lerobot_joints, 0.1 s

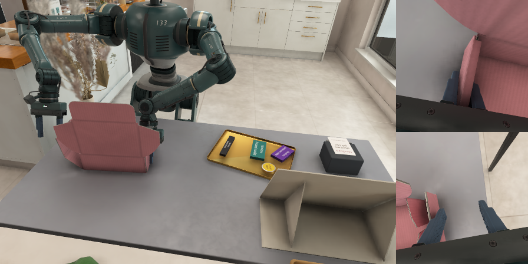R joints 101 49 -122 102 -109 48 -129, 538 -240 119, 41 7 -91, 18 -98 0, 60. L joints 85 26 -121 103 -129 63 -75, 469 111 21, 38 7 -92, 18 -98 0, 14. Torso joints 407. Base. Camera 1240 473 720, -81 -18 -56, -23 97 3
{"right_j1.pos": 100.9, "right_j2.pos": 49.1, "right_j3.pos": -122.2, "right_j4.pos": 101.9, "right_j5.pos": -108.7, "right_j6.pos": 48.0, "right_j7.pos": -128.5, "right_grip.pos": 54, "left_j1.pos": 85.4, "left_j2.pos": 25.6, "left_j3.pos": -120.8, "left_j4.pos": 102.9, "left_j5.pos": -128.7, "left_j6.pos": 62.9, "left_j7.pos": -74.7, "left_grip.pos": 12, "t1.pos": 407.1, "forward.pos": 0.0, "left.pos": 0.0, "turn_left.pos": 0.0}

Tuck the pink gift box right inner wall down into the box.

{"right_j1.pos": 102.8, "right_j2.pos": 44.1, "right_j3.pos": -121.1, "right_j4.pos": 104.5, "right_j5.pos": -108.9, "right_j6.pos": 51.6, "right_j7.pos": -121.7, "right_grip.pos": 54, "left_j1.pos": 84.3, "left_j2.pos": 25.2, "left_j3.pos": -121.5, "left_j4.pos": 102.2, "left_j5.pos": -130.8, "left_j6.pos": 62.7, "left_j7.pos": -73.6, "left_grip.pos": 12, "t1.pos": 408.9, "forward.pos": 0.0, "left.pos": 0.1, "turn_left.pos": 0.0}
